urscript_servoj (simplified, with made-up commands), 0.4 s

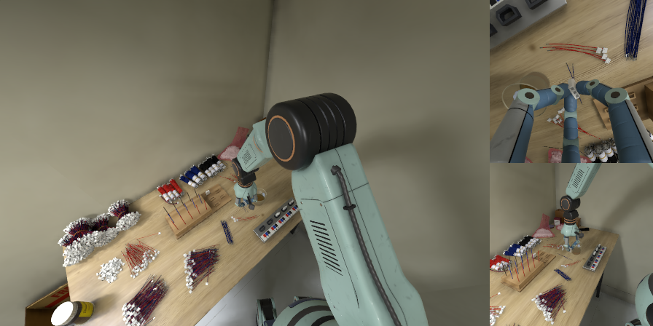R joints -22 40 105 -6 29 -45, 437 186 85, -1 -1 -100, 31 95 -1, 6, tips 0 -10 145, 13 8 147, -8 3 145. Torso joints 288. Base. Camera 50 207 796, 65 -3 -76, -5 -100 0
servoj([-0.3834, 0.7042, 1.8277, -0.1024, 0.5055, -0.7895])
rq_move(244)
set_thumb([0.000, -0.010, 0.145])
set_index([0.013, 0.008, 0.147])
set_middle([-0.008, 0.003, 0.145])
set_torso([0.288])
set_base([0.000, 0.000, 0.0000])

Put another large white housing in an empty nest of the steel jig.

servoj([-0.3246, 0.6531, 1.9598, -0.1080, 0.4242, -1.4410])
rq_move(255)
set_thumb([0.000, -0.007, 0.144])
set_index([0.006, 0.003, 0.143])
set_middle([-0.004, 0.002, 0.143])
